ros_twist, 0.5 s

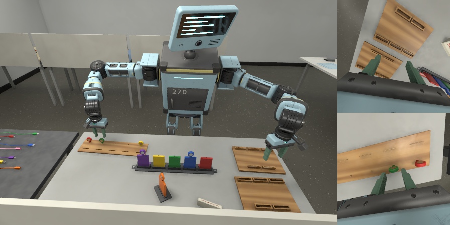R 330 -531 74, 1 0 -100, -2 -100 0, 42. L 542 394 195, 0 0 -100, 29 -96 0, 70. Base. Camera 1160 -49 816, -83 -6 -55, -7 100 1

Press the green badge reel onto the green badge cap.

right_twist: {linear: {x: -0.001, y: -0.002, z: -0.019}, angular: {x: 0.00, y: 0.00, z: 0.00}}
right_gripper: {position: 0.042}
left_twist: {linear: {x: 0.000, y: 0.000, z: 0.000}, angular: {x: 0.00, y: 0.00, z: 0.00}}
left_gripper: {position: 0.070}
cmd_vel: {linear: {x: 0.000, y: 0.000}, angular: {z: 0.000}}
